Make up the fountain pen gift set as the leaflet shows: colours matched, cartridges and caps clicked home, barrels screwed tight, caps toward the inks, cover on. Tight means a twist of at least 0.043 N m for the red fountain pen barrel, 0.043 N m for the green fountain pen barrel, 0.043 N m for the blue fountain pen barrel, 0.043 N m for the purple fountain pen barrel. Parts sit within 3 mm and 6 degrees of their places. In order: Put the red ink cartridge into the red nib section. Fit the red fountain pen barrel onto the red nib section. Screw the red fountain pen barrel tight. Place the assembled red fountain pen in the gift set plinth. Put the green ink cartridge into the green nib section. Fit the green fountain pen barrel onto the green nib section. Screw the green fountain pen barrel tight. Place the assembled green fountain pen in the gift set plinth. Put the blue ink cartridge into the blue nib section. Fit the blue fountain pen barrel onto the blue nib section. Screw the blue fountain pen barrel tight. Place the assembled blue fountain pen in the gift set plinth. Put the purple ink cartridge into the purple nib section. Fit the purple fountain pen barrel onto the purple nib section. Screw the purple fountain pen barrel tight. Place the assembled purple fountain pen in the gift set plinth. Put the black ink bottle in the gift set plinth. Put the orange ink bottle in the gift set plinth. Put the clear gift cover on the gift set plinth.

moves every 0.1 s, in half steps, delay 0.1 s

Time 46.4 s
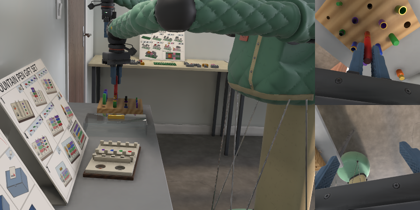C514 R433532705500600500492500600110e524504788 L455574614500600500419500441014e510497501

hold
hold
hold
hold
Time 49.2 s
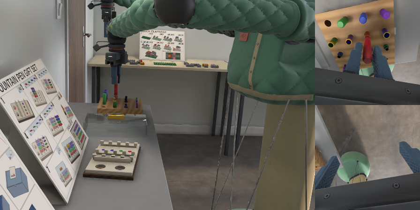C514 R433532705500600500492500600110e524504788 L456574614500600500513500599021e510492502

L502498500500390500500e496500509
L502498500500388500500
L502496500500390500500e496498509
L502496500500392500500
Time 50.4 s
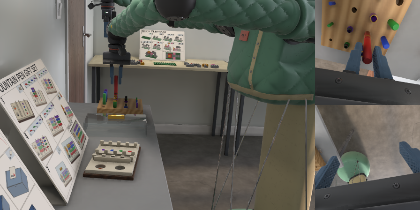C514 R433532705500600500492500600110e524504788 L456574614500600500401500485021e510489503

hold
hold
L502498500500500500479
hold
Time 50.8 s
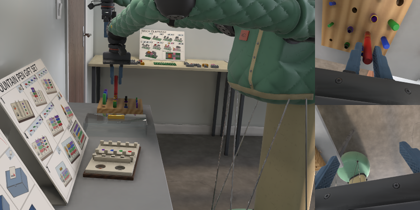C514 R433532705500600500492500600110e524504788 L456574614500600500401500485021e510488503

hold
hold
hold
L502500500500502500500
L502504500500508500500
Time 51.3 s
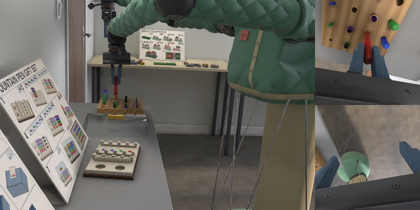C514 R433532705500600500492500600110e524504788 L455574614500600500401500486014e510488503

L504506499500536500500
L504508499500570502500e494520510
L503508497500594500500e496518507
L503508497500604500500e494522510
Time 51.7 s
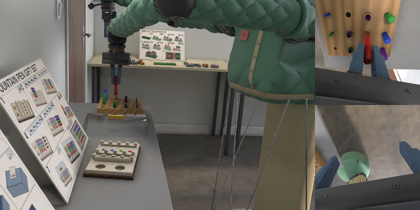C514 R433532705500600500492500600110e524504788 L456574614500600500402500521014e510489503

L502508500500608500500e494524510
L504508499500606500500e494522510
L503508497500606500500e496518507
L503508497500608500500e496518507
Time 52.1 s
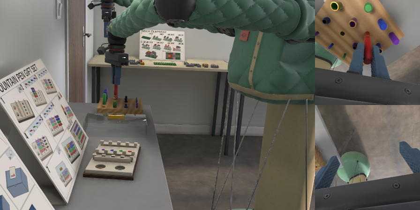C514 R433532705500600500492500600110e524504788 L455574614500600500455500589014e510491503

L503508497500608500500e494522510
L504508499500608500500e494524510
L504508499500610500500e496520507
L503508497500608500500e496518507
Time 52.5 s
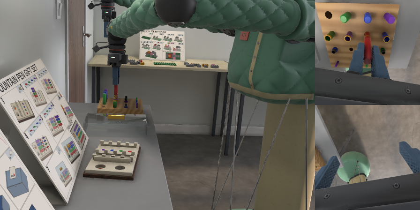C514 R433532705500600500492500600110e524504788 L456574614500600500533500594014e510493502

L503508497500608500500e496518507
L503508497500606500500e493518514
L503508497498608500500e495518512
L504508499498608500500e495518512
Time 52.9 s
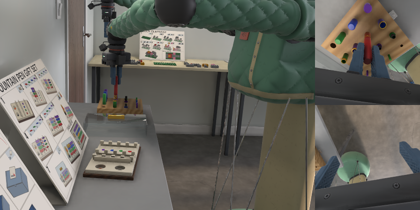C514 R433532705500600500492500600110e524504788 L456574614500600500591500541014e510494502

L503508497500608500500e495514512
L503508497500608500500
L503508497500608500500
L503508497500606500500e496516507
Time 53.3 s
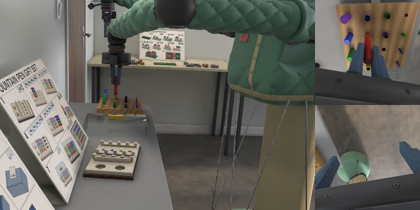C514 R433532705500600500492500600110e524505788 L456574614500600500596500472014e510495502

L503508497500606500500e493510514
L504508499500606500500e495510512
L504506499498608500500
L501508498500610500500
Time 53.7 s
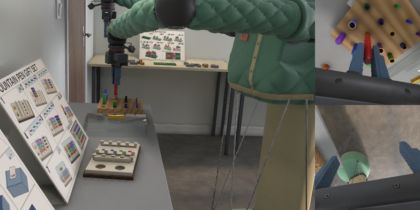C514 R433532705500600500492500600110e524504788 L456574614500600500539500408014e510495502

L501508498500610500500e497518505
L503506497500610500500e496512509
Re491498496 L504508499500608502500
L504506499500604500500
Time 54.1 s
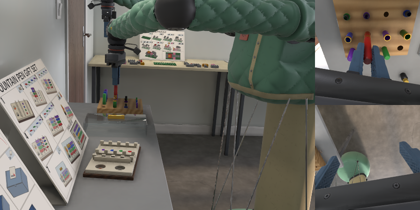C514 R433533705500600500492500600110e524505788 L456574614500600500461500408014e510496502

L501506498500604500500
L503502497500578500500e496510509
Re493494496 L503498497500540500500
L504496499500516500500
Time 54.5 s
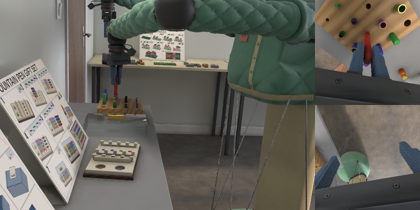C514 R433533705500600500492500600110e524504788 L456574614500600500419500441014e510497502

hold
hold
hold
L501496498500500500510
L502494500500498500507
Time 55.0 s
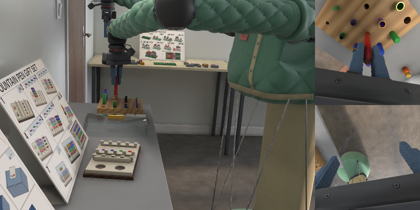C514 R433532705500600500492500600110e524504788 L456574614500600500417500444014e510496502

L502494500500490500500
L502494500500466500500
L504496499500438502500
L504496499500414502500
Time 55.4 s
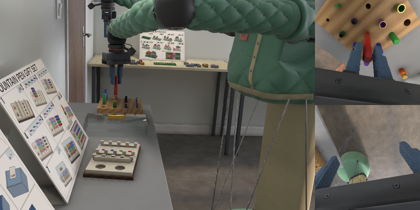C514 R433532705500600500492500600110e524504788 L455574614500600500424500435021e510496502

L501496498500396500500e496504509
L501498498500390500500
L502498500500388500500e495506512
L504498501500388500500
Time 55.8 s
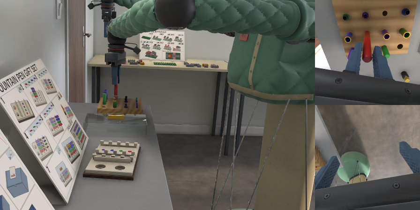C514 R433532705500600500492500600110e524504788 L455574614500600500497500400021e510496501

L504498499500388500500e496500509
L504498499500390500500
L502496500500388500500e496500509
L502498500500390500500
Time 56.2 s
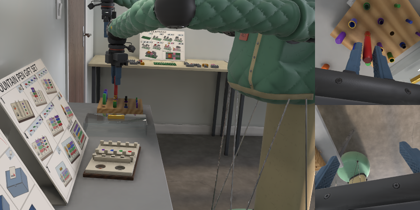C514 R433532705500600500492500600110e524504788 L456574614500600500572500431021e510494502

L501498498500388500500e495504512
L504498499500388500500
L504496499500388500500e494500516
L504498499500390500500
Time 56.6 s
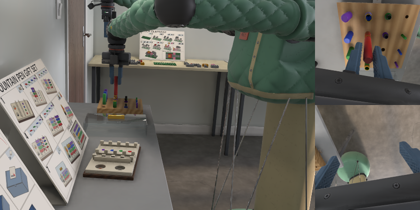C514 R433532705500600500492500600110e524504788 L456574614500600500600500507021e510493502

L502498500500388500500e494500516
L501496498500390500500
L503498497500388500500
L504496499500388500500e495502512
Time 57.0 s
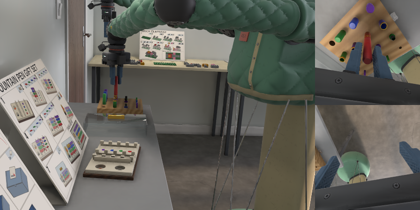C514 R433532705500600500492500600110e524505788 L456574614500600500562500579021e510492502

L502496500500388500500
L502496500500390500500e494496516
L504500499500388500500
L502498500500388500500e496498509
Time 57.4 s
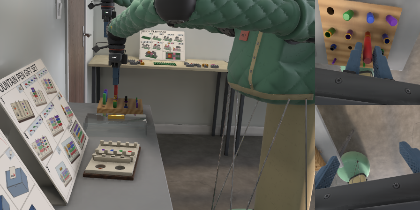C514 R433532705500600500492500600110e524505788 L455574614500600500482500598021e510490503

L504498499500390500500
L504496499500388500500e496498509
L504498499500388500500
L502496500500392502500e495496514
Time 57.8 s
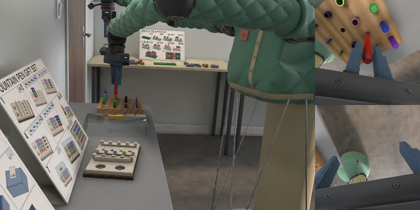C514 R433532705500600500492500600110e524504788 L456574614501600500421500561021e510488503

L502498500500400502500
L502496500500418500500
L502498500500450500500
L502498500500482500500
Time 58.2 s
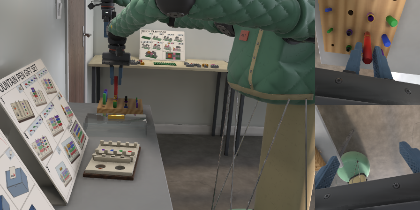C514 R433532705500600500492500600110e524504788 L456574614500600500400500494021e510487503

hold
L504496499
hold
hold
L502496500500500500479
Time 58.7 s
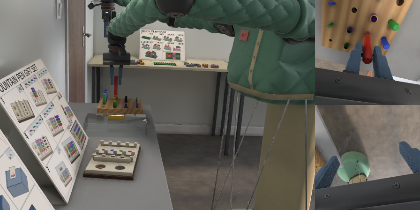C514 R433532705500600500492500600110e524504788 L456574614500600500401500486021e510487503

hold
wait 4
L504500499
L504504499
L503508497500506500500e493508514
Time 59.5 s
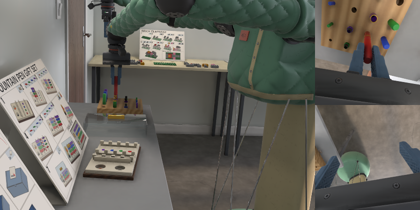C514 R433532705500600500492500600110e524504788 L456574614500600500401500486014e510487504

L503512497500520500500
L502516500500542500500
L502516500500570500500
L503516497500592500500e495526505
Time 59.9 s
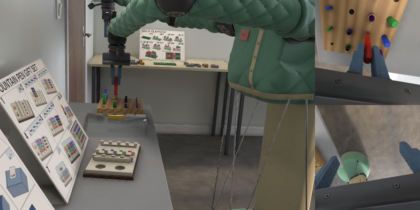C514 R433532705500600500492500600110e524504788 L456574614500600500400500509014e509488504

L503516497500600500500e494522510
L501516498500604500500e494522510
L502516500500604500500e494524510
L504516499500606500500e495528505
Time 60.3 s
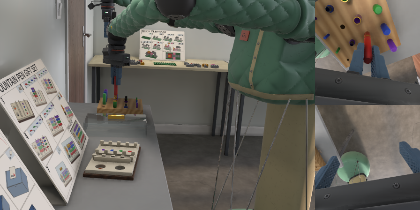C514 R433532705500600500492500600110e524504788 L456574614500600500425500566014e509489503

L503516497500604500500e495528505
L503516497500604500500e494526510
L503516497500602500500e496522507
L504516499500602500500e494524510
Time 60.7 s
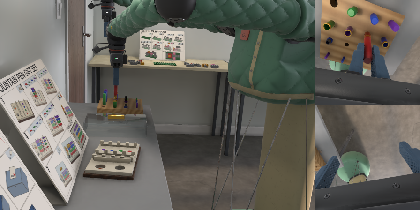C514 R433532705500600500492500600110e524504788 L456575614500600500503500600014e509491503

L502516500500604500500e494522510
L503516497500604500500e494524510
L503516497500606500500e494524510
L503516497500596500500e496522507
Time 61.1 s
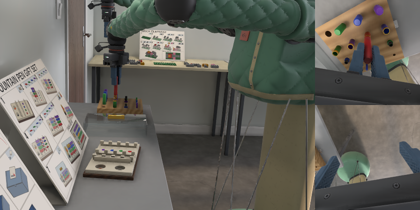C514 R433532705500600500492500600110e524504788 L456575614500600500571500570014e509492503

L504516499500574500500e496524507
L502516500500550500500e496522507
L501516498500524500500e496518507
Le496514509
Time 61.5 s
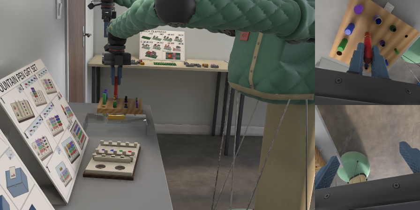C514 R433532705500600500492500600110e524504788 L455575614500600499595500531014e509493503

Re493500496
L504516499
hold
L503516497500504500500
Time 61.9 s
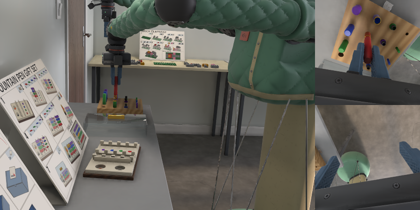C514 R433532705500600500492500600110e524504788 L455575614500600499596500528014e509492503

L503516497502510500500
L503516497502520500500
L502498500500498500500
hold
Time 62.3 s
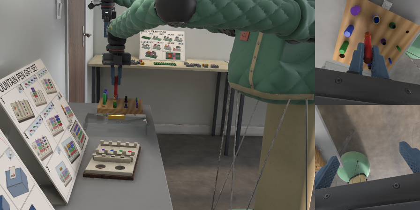C514 R433532705500600500492500600110e524504788 L456574614500600500598500521014e509493503

hold
hold
hold
L503498497500500502514
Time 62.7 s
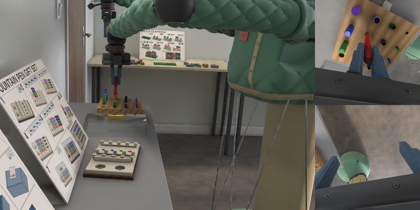C514 R433532705500600500492500600110e524504788 L455574614500600500597500526014e509492503

hold
hold
L502498500
hold
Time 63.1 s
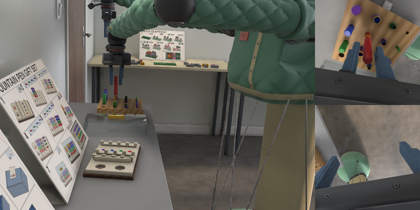C514 R433532705500600500492500600110e524504788 L455575614500600500597500526028e510492502

L502498500507504502500
L502502500517506504500
L504508499532512507500
L504510501545518510500e535578430
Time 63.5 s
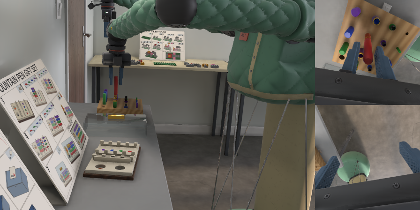C514 R433532705500600500492500600110e524504788 L455575614499600506597500524028e511495499

L502512501556522509500e545602423
L502512501560522508500
L504512501559522505500
L502512501556522503500
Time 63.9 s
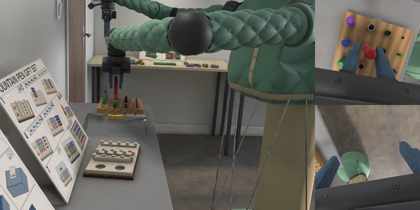C514 R433532705500600500492500600110e524504788 L456578615496590543600500509028e521514482

L502510501546516501500
L502506501529510501500
L502498501515504501500
hold
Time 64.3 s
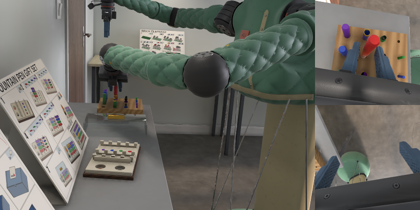C514 R433532705500600500492500600110e525504789 L456580615502572570600501496028e531538476

hold
hold
L501498498500500500472
hold
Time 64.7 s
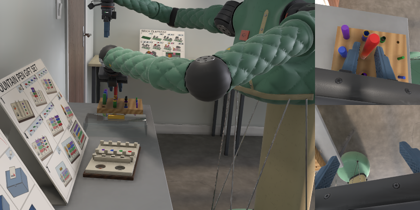C514 R433532705500600500492500600110e524504788 L456580615503571571600500496027e531539475

hold
hold
hold
L504490501
L504478501e491490506
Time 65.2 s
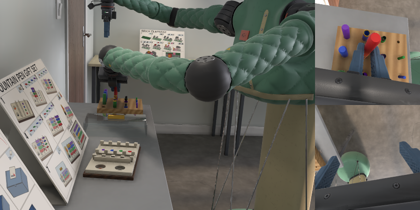C514 R433532705500600500492500600110e524504788 L456580615503571571600500496014e531538475

L502456500e489478505
L501436498e487470505
L504422491498500500500e488460501
L507420480492500500500e489450496
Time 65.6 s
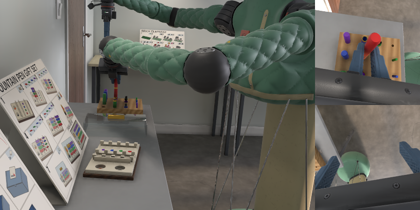C514 R433532705500600500492500600110e524504789 L456570615502571570600500496014e530533475

L513442452480500501500e496434484
L518472422467502502500e503420477
L523496398457502502500e510416473
L526510383449500502500e512412474
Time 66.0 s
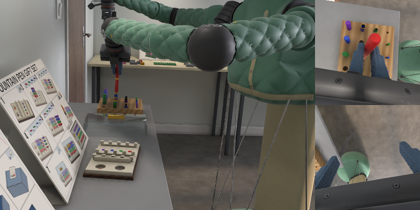C514 R433532705500600500492500600110e524504788 L459561599502585553600501496014e532513467

Re491492496 L526516377447500502500e513418478
L526516377447500500500e513428485
L527514379447500500500e512428489
L529518378447500502500e511436493
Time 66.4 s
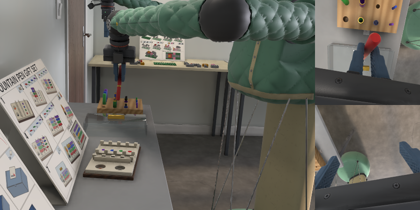C514 R433532705500600500492500600110e525504789 L463564576501598522600500496014e536500462

L527516379447500502500e511440495
L526514375445500501500
L528516374445500501500
L528516374445500503500e505458503
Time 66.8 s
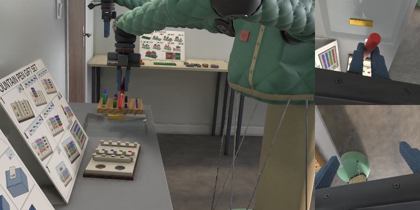C514 R433532705500600500492500600110e524504789 L469568546499598478600500496014e542484458

L527514379447500502500e501462506
L527514379447500500500e498470509
L526520383449500502500e498480507
L525524387453502503500e499488504
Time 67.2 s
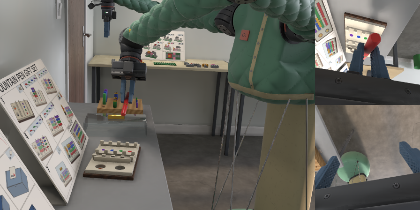C514 R433532705500600500492500600110e525504789 L474572520497582443600500496014e544476458

L522534402465500500500e498506500
L520548419479500499500e499522496
L516558437490500500500
L514558447
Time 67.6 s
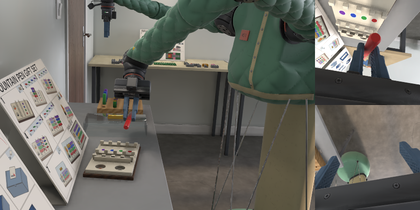C514 R433532705500600500492500600110e525504789 L478582503497571430600500496014e546478455

L512544462
L507528478
L504512491
hold
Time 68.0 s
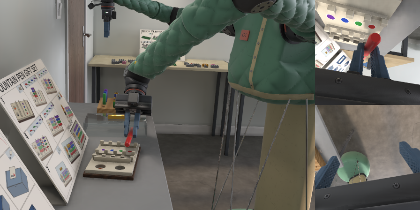C514 R433532705500600500492500600110e525504789 L479589497497571429600500496014e548482453

hold
hold
L503500497
L503504497
L503512495
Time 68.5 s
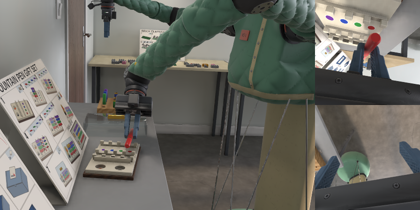C514 R433532705500600500492500600110e525504789 L479590497497571429600500496014e548483452

L503518495
L503522497
L501522498
L502520500
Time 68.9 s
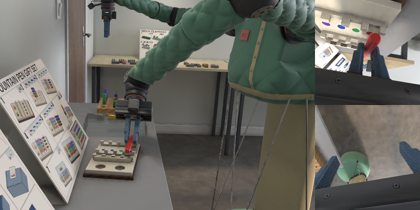C514 R433532705500600500492500600110e525504789 L480594496497571429600500496014e548486453

L502516500e484512512
L502510500
L504504499
hold
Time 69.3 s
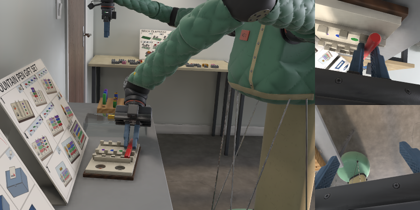C514 R433532705500600500492500600110e525504789 L479598496497571429600500495014e546487453

hold
hold
L501500498500500500510
L501500498500500500503
L503496497
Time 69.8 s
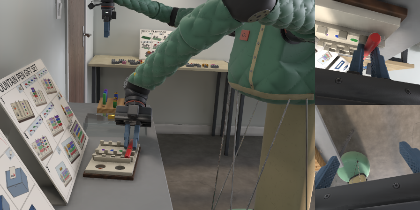C514 R433532705500600500492500600110e525504789 L479598496497571429600500495024e546487453

L504488499
L502474500508500500500
L502458501522500499500
L502444501543500498500
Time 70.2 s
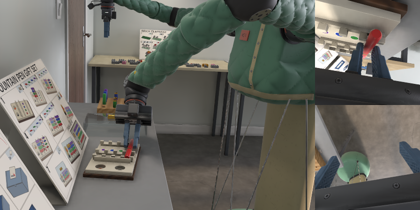C514 R433532705500600500492500600110e525504789 L479595496497574433600500496017e551485450

L504432501567500496500
L503432512576494500500e607502433
L501438531570480502500
L498454562552460504500
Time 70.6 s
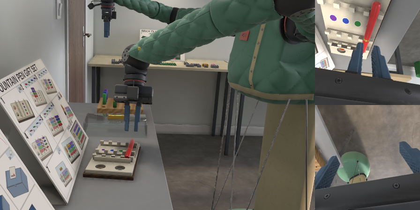C514 R434532705500600500492500600110e525504789 L480581499499596473600501499017e573484436

L498472593530436505500e474512512
L499484617515420503500
R502498501 L499486626506414501500
L502488627502410501500e419504548
